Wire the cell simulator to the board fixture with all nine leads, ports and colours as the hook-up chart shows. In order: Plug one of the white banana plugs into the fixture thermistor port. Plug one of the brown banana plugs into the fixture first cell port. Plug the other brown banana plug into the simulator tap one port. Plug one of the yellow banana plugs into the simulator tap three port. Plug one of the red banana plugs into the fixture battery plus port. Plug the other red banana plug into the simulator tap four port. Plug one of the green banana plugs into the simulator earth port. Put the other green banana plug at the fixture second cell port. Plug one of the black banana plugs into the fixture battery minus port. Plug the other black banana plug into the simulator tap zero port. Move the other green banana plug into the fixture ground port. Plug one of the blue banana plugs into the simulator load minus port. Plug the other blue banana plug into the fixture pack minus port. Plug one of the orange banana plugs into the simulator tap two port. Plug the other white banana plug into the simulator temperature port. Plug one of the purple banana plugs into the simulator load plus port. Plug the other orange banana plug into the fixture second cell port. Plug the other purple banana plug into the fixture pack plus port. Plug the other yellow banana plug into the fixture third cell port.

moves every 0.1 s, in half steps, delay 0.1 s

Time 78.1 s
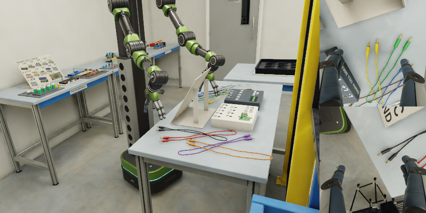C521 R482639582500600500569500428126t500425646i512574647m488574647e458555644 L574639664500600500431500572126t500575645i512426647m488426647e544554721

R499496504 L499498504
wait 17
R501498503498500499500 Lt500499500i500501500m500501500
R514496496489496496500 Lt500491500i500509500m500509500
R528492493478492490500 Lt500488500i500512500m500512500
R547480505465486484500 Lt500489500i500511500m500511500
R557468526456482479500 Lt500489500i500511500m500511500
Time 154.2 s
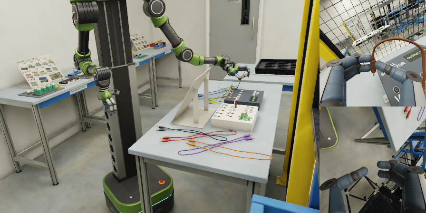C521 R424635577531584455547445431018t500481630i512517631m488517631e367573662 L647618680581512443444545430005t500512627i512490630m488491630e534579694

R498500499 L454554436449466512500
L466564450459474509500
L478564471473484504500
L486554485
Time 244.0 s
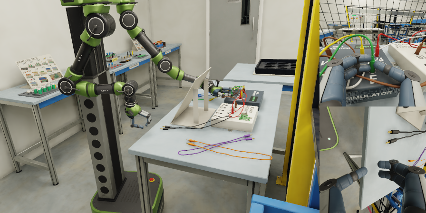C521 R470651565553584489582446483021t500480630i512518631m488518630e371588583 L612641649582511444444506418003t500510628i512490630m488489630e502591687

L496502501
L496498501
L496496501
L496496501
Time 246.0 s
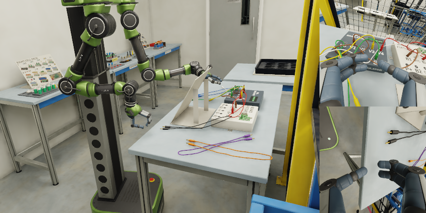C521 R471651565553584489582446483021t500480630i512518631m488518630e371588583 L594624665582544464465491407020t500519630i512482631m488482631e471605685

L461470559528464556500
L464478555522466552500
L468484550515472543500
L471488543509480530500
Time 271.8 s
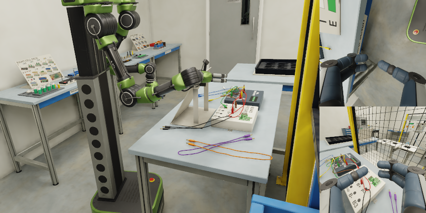C521 R573585556592521533536487407018t500482630i512517630m488518631e457602558 L492650673553584489417554517020t500519630i512482631m488482631e393589693

R414482410492546542500
R413502422497548547500
R412520434498548550500
R414540456501546553500
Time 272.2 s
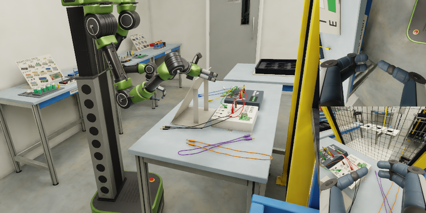C521 R559581539590544506513488402018t500482630i512517630m488518631e452603557 L492650673553584489417554517020t500519630i512482631m488482631e393589693

R415558477503544554500
R417576508507536555500
R421590534509528554500
R426600557510520550500
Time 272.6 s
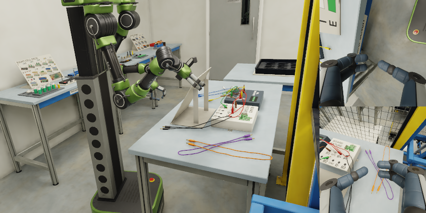C521 R544590533570570486490490401018t500482630i512517630m488518631e448605560 L492650673553584489417554517020t500519630i512482631m488482631e393589693

R429604571512512546500
R429608579512506544500
R426608581513500542500
R424608582512498540500
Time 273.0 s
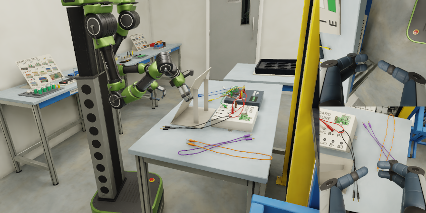C521 R531609544546588486483493402018t500482630i512517630m488518631e439607567 L492650673553584489417554517020t500519630i512482631m488482631e393589693

R420606581512496538500
R417604577512496538500
R412602572512496538500
R415596564511496535500
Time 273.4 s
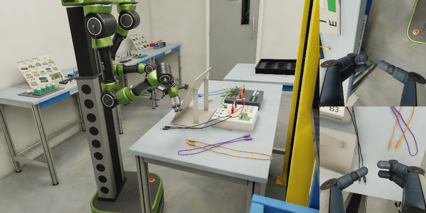C521 R517628558524597493486496401018t500482630i512517630m488518631e427608573 L492650673553584489417554517020t500519630i512482631m488482631e393589693

R420588555511496531500
R433572541506496525500
R449558527504496518500
R470536515502498511500
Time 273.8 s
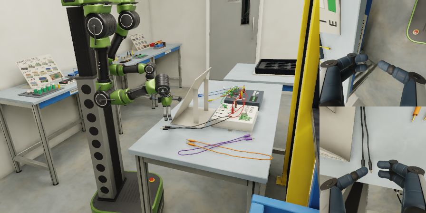C521 R502644568505600499489499401018t500482630i512517630m488518631e417607576 L492650673553584489417554516020t500519630i512482631m488482631e393589693

hold
hold
hold
hold
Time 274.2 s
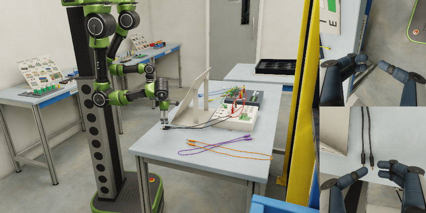C521 R498648570500600500490500401018t500482630i512517630m488518631e415607577 L492650673553584489417554516020t500519630i512482631m488482631e393589693

hold
hold
R502500501
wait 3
R489520501498500506500
R480540504494502511500
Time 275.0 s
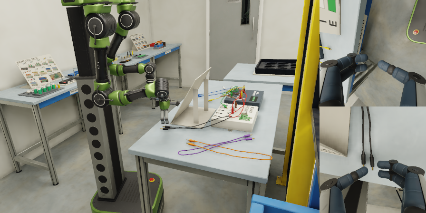C521 R499648570500600500490500401018t500482630i512517630m488518631e415607577 L492650673553584489417554516020t500519630i512482631m488482631e393589693

R473552504494502511500
R473548504
R480538502
R489530501
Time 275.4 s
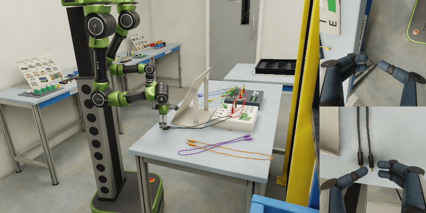C521 R495656571495600497489497401018t500482630i512517630m488518631e413607577 L492650673553584489417554516020t500519630i512482631m488482631e393589693

R496518492
R500510487
R502504482
R505500480500498500500
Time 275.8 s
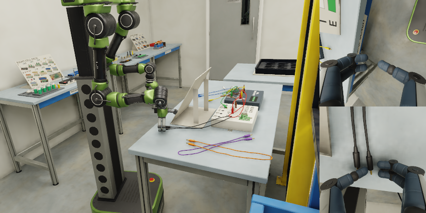C521 R494660570495600497489496401018t500482630i512517630m488518631e412607578 L492650673553584489417554516020t500519630i512482631m488482631e393589693

R511500487500488500500
R519500494500480500500
R524500498500482500500
R524502498
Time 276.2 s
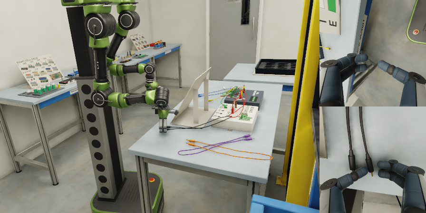C521 R495660567495600497494497400018t500482630i512517630m488518631e415607577 L492650673553584489417554516020t500519630i512482631m488482631e393589693

R518506498500496500500t500499500
R511512499
hold
hold
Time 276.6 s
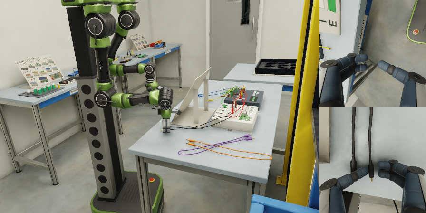C521 R499660567495600497499497400017t500483628i512517630m488518631e419607576 L492650673553584489417554516020t500519630i512482631m488482631e393589693

hold
Rt500497503
Rt500496503
R500508500499502502500t500501503i500496500m500496500
R500508500499512502500t500502502m500495500
R501508498499522502500t500502502i500495500m500495500
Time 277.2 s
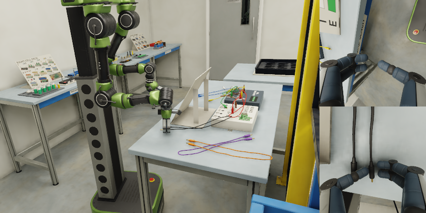C521 R499660567495600497499497400014t500484628i512516630m488516631e419608576 L492650673553584489417554516020t500519630i512482631m488482631e393589693

R501508498500520500500t500503502i500495500m500495500
R499508497t500502502i500496500m500495500
R499508497t500497502i500500501m500498500
Rt500501500i500499499m500498498
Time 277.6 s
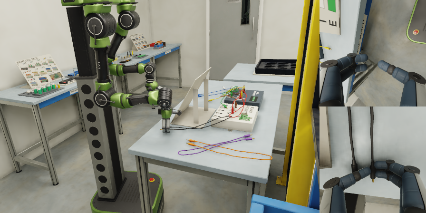C521 R499660568495600498490497401007t500487628i512512631m488511631e418607576 L492650673553584489417554516020t500519630i512482631m488482631e393589693

Rt500504498i500496498m500496497
R499504497t500507496i500495497m500494496
R496484501497500497500t500506497m500495497
R493458502494500492500i500495498
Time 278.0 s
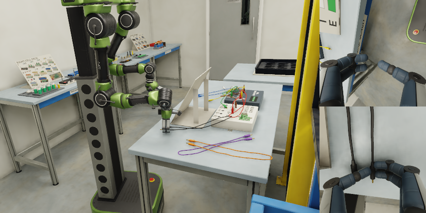C521 R499661567495600498489497401005t500488627i512511629m488511630e418607576 L492650673553584489417554516020t500519630i512482631m488482631e393589693

R497422497492500480500m500495498
R505400485489502469500
R523392463490508461500
R540398446493512458500
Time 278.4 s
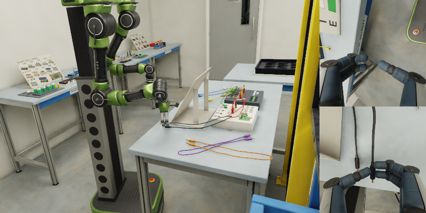C521 R500648566508599493488494401005t500488627i512511630m488511630e413607578 L492650673553584489417554517020t500519630i512482631m488482631e393589693

R557408433498516457500
R569416426502516456500
R578424425505512455500
R583430429505504453500
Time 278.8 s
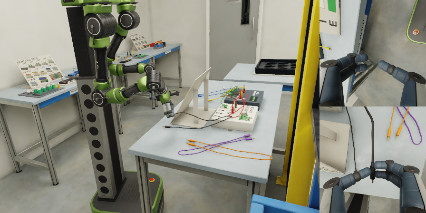C521 R510632554533594490478498402005t500488627i512511630m488511630e415607579 L492650673553584489417554516020t500519630i512482631m488482631e393589693

R589438437506492451500
R594444447504480451500
R597452457504470451500
R599460468503462453500
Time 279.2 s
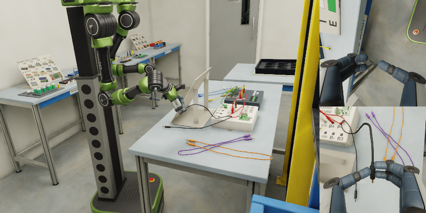C521 R527621544558581497485507401005t500488627i512511630m488511630e424608575 L492650673553584489417554516020t500519630i512482631m488482631e393589693

R599468483503454454500
R601474496505450455500
R599482513508448456500
R598490529512450460500
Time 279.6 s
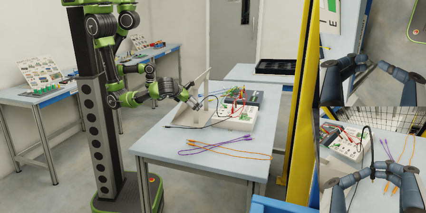C521 R545615542576563517514510402005t500488627i512511630m488511630e437607566 L492650673553584489417554517020t500519630i512482631m488482631e393589693

R593502549515452463500
R589508566520454467500
R583516585522460472500
R577520602524468474500
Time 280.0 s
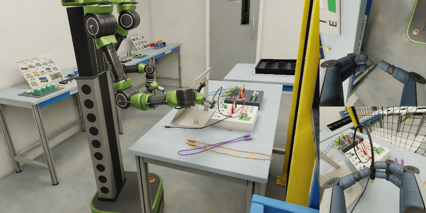C521 R561615551578542546544513411005t500488627i512511630m488511630e452603557 L492650673553584489417554517020t500519630i512482631m488482631e393589693

R569524614519478475500
R560526622513488473500
R551530623505494466500
R542540618498496461500
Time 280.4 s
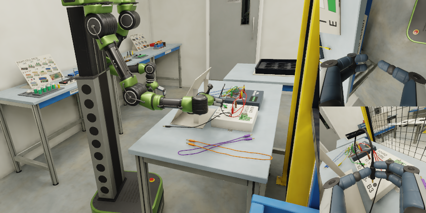C521 R574619571577524559558514420005t500488627i512511630m488511630e462600557 L492650673553584489417554517020t500519630i512482631m488482631e393589693

R530556593493496459500
R520566560491496463500
R509568529492496474500
R502558511494498485500
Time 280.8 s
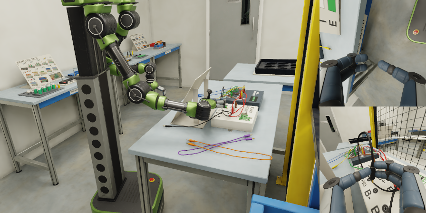C521 R579628586579508561561498421005t500488627i512511630m488511630e466599561 L492650673553584489417554516020t500519630i512482631m488482631e393589693

R499536504
R496516501t500505498i500494497m500494497
hold
hold
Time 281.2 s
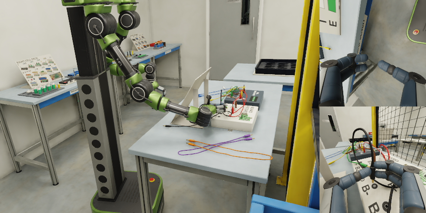C521 R580634586579505561562494422005t500488627i512510630m488510630e470597561 L492650673553584489417554517020t500519630i512482631m488482631e393589693

hold
hold
hold
hold
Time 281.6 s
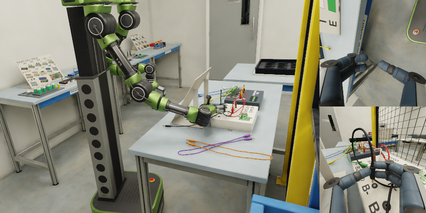C521 R580634586579506561562494422005t500488627i512510630m488510630e470597561 L492650673553584489417554516020t500519630i512482631m488482631e393589693

R503504499499500497500
R505510497497500497500
R505512497
R501514498496500499500
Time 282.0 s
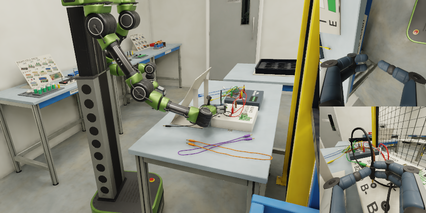C521 R580635586579505561562493422005t500488627i512510630m488510630e471596560 L492650673553584489417554516020t500519630i512482631m488482631e393589693

R498514499
R498512499
R498510499
R497510501
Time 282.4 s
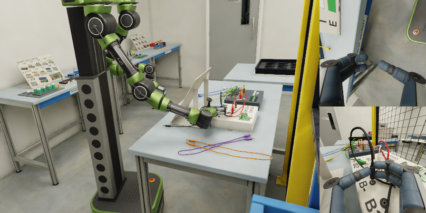C521 R581638586579506561562491422005t500488627i512510630m488510630e473595560 L492650673553584489417554516020t500519630i512482631m488482631e393589693

R497508501
hold
hold
hold
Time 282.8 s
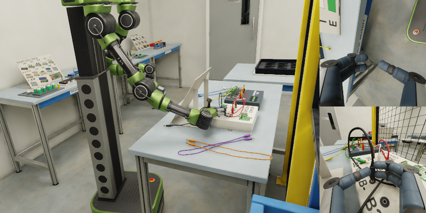C521 R581639586579505561562491422005t500488627i512510630m488510630e474595560 L492650673553584489417554516020t500519630i512482631m488482631e393589693

hold
R497504501497500503500t500510494i500491495m500491495
R498506499494500506500t500513492i500490494m500489494
R497508501494500506500i500489494
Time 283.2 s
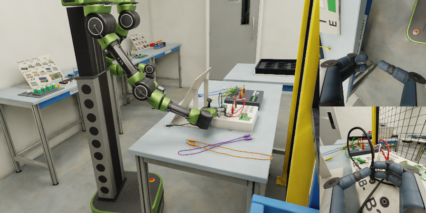C521 R581639586579507561562491422004t500489627i512510630m488510630e474595560 L492650673553584489417554516020t500519630i512482631m488482631e393589693

R497512501
R497516501
R498518499m500489493
R498524499
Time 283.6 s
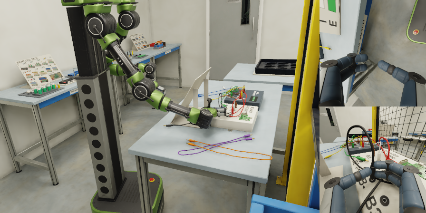C521 R581640586579509561562490422003t500489626i512510630m488510630e473595560 L492650673553584489417554516020t500519630i512482631m488482631e393589693

R496530501
R497528501499500504500
hold
hold
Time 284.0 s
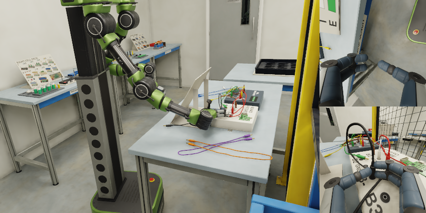C521 R580642586579510561562490422003t500490626i512510630m488510630e475594559 L492650673553584489417554516020t500519630i512482631m488482631e393589693

hold
hold
R497510501
R497502501
R497498501
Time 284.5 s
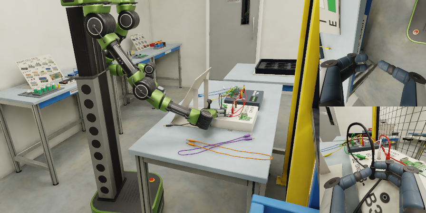C521 R580642586579510561562490422003t500490626i512510630m488510630e475594559 L492650673553584489417554516020t500519630i512482631m488482631e393589693

R500496500
hold
hold
R499500502
R500502500t500507496i500493496m500494496
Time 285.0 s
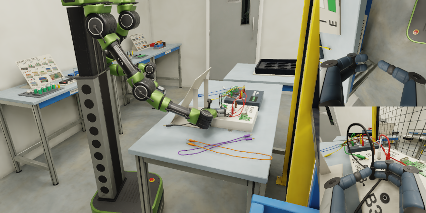C521 R580641586578511561562490422003t500490626i512510630m488510630e474595560 L492650673553584489417554516020t500519630i512482631m488482631e393589693

Rt500498501i500502500m500502499
R496498499t500492503i500508501m500508500
R481488487t500491503i500508501m500509501
R470468475t500491503i500507501m500509501
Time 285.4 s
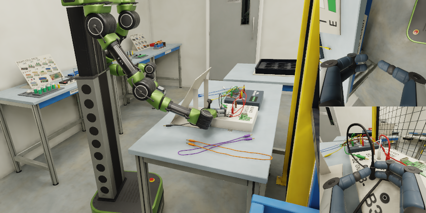C521 R580641586578511561562490422008t500487627i512512630m488512630e474595560 L492650673553584489417554516020t500519630i512482631m488482631e393589693

R482432464504502506500t500496501i500503500m500507501
R505394461510504514500t500499500m500502500
R520364465514504522500t500501500m500499500
R524350472515502524500
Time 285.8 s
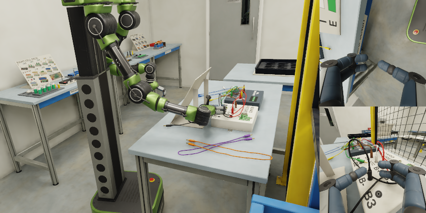C521 R578632580579512560561494421023t500479630i512519631m488521631e467598560 L492650673553584489417554517020t500519630i512482631m488482631e393589693

R515342480514502526500
R501340485514500528500
R481340494512498532500
R464344500509496535500
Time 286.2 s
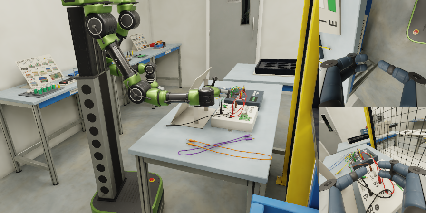C521 R582606576577520560560511420021t500480630i512519630m488519631e468598558 L492650673553584489417554516020t500519630i512482631m488482631e393589693

R444350509507496536500
R428360514504494539500
R411376520500496542500
R396394526497498546500
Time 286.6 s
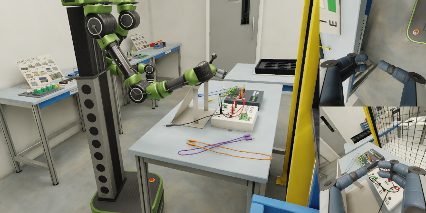C521 R573580577570534563557527422021t500480630i512519630m488519631e469597557 L492650673553584489417554517020t500519630i512482631m488482631e393589693

R382420530495502551500
R373444533492506554500
R373476533491512556500
R380508531491518558500
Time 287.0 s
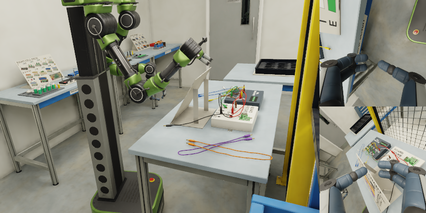C521 R554565581558554561546539421021t500480630i512519630m488519631e469597557 L492650673553584489417554517020t500519630i512482631m488482631e393589693

R395544528490524560500
R411572525491530558500
R430598520490532554500
R442616514488534549500
